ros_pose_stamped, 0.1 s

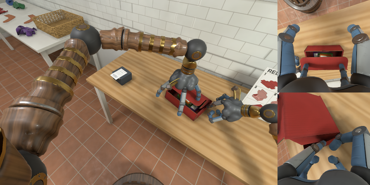R 618 -338 90, 51 53 -68, -19 -71 -68, 16, tips 0 -1 179, 34 0 132, -1 34 132, -34 0 132. L 585 -126 189, 0 0 -100, -5 100 0, 195, tips 0 109 179, 110 0 179, 0 -110 179, -110 0 179. Base. Camera 110 12 734, 65 11 -76, 17 -99 0
right_pose: {position: {x: 0.6179, y: -0.3385, z: 0.0901}, orientation: {x: -0.899, y: 0.186, z: -0.212, w: 0.336}}
right_gripper: {position: 0.0155}
right_thumb: {thumb_x: 0.0000, thumb_y: -0.0007, thumb_z: 0.1794}
right_index: {index_x: 0.0340, index_y: 0.0000, index_z: 0.1320}
right_middle: {middle_x: -0.0005, middle_y: 0.0344, middle_z: 0.1322}
right_ring: {ring_x: -0.0344, ring_y: 0.0000, ring_z: 0.1318}
left_pose: {position: {x: 0.5846, y: -0.1260, z: 0.1893}, orientation: {x: 0.025, y: -1.000, z: -0.002, w: 0.001}}
left_gripper: {position: 0.1954}
left_thumb: {thumb_x: 0.0000, thumb_y: 0.1093, thumb_z: 0.1792}
left_index: {index_x: 0.1100, index_y: 0.0000, index_z: 0.1785}
left_middle: {middle_x: -0.0002, middle_y: -0.1096, middle_z: 0.1790}
left_ring: {ring_x: -0.1099, ring_y: 0.0003, ring_z: 0.1786}
base: {forward: 0.0000, left: 0.0000, turn_left: 0.000}

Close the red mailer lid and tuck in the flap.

right_pose: {position: {x: 0.6166, y: -0.3345, z: 0.0753}, orientation: {x: -0.905, y: 0.183, z: -0.200, w: 0.327}}
right_gripper: {position: 0.0010}
right_thumb: {thumb_x: 0.0000, thumb_y: 0.0143, thumb_z: 0.1697}
right_index: {index_x: 0.0342, index_y: 0.0000, index_z: 0.1322}
right_middle: {middle_x: 0.0001, middle_y: 0.0339, middle_z: 0.1322}
right_ring: {ring_x: -0.0344, ring_y: 0.0000, ring_z: 0.1317}
left_pose: {position: {x: 0.5801, y: -0.1225, z: 0.1587}, orientation: {x: 0.027, y: -1.000, z: -0.002, w: 0.000}}
left_middle: {middle_x: -0.0001, middle_y: -0.1095, middle_z: 0.1790}
left_ring: {ring_x: -0.1100, ring_y: 0.0002, ring_z: 0.1785}
base: {forward: 0.0001, left: -0.0001, turn_left: 0.000}
